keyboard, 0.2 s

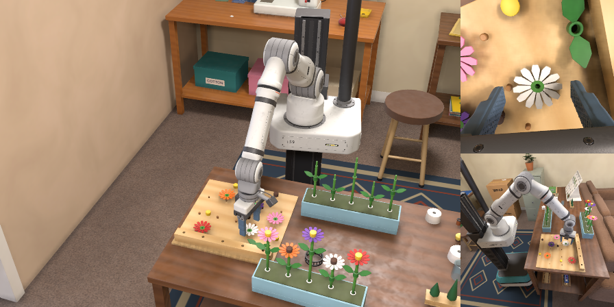R 29 1235 1330, 0 100 1, -56 1 -83, 72. Base. Camera 1279, -2 58 81, 100 3 0

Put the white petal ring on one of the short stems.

> f12
